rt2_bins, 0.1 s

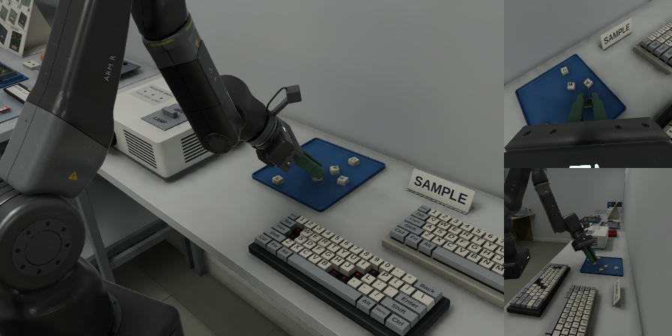R 543 -179 47, 44 -52 -73, -78 -62 -2, 14. Camera -225 -534 573, 72 46 -52, 49 -87 -10

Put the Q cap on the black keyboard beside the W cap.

0 126 128 135 128 131 135 254
